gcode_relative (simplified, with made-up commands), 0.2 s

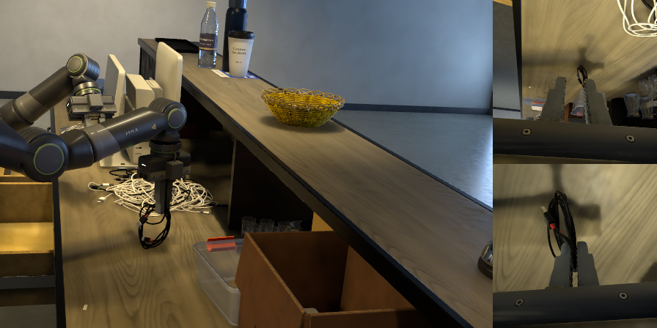R 658 14 90, 1 0 -100, 87 49 1, 5. L 534 249 173, 17 -62 -77, 97 26 0, 20. Camera 406 -1380 600, 29 92 -27, 96 -27 9

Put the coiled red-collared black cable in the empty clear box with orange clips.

T1 G91 G1 X7.4 Y-8.1 Z19.4 A0.1 B-1.2 C4.6 S5.7
